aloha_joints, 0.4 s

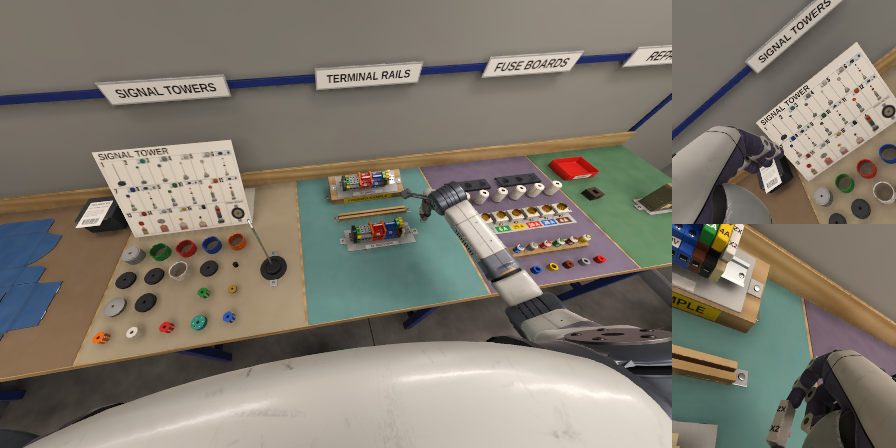R joints 14 36 -15 94 13 -69 40, 570 -391 73, 0 -4 -100, 92 -40 2, 21, tips 17 22 107, 17 71 108, 6 44 68, -10 41 60, -21 40 55. L joints -44 83 90 108 92 -99 12, 378 506 522, 0 0 -100, -100 0 0, 96, tips 15 12 123, 21 -106 124, 4 -106 125, -13 -107 122, -28 -104 102. Torso joints 821. Base. Head -9 54. Camera 122 -11 702, 58 -9 -81, -15 -99 0
[-0.762, 1.450, 1.576, 1.891, 1.606, -1.735, 0.202, 1.00, 0.015, 0.012, 0.123, 0.021, -0.106, 0.124, 0.004, -0.106, 0.125, -0.013, -0.107, 0.122, -0.028, -0.104, 0.102, 0.243, 0.634, -0.256, 1.641, 0.230, -1.212, 0.704, 0.21, 0.017, 0.022, 0.107, 0.017, 0.071, 0.108, 0.006, 0.044, 0.068, -0.010, 0.041, 0.060, -0.021, 0.040, 0.055, 0.821, 0.000, 0.000, 0.000, -0.149, 0.950]

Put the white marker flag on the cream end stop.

[-0.762, 1.450, 1.576, 1.892, 1.606, -1.735, 0.203, 1.00, 0.015, 0.012, 0.123, 0.021, -0.106, 0.124, 0.004, -0.106, 0.125, -0.013, -0.107, 0.122, -0.028, -0.104, 0.102, 0.134, 0.696, -0.130, 1.677, 0.605, -1.009, 0.576, 0.18, 0.017, 0.023, 0.105, 0.017, 0.068, 0.107, 0.007, 0.044, 0.068, -0.010, 0.040, 0.061, -0.021, 0.040, 0.054, 0.821, 0.000, 0.000, 0.000, -0.146, 0.950]
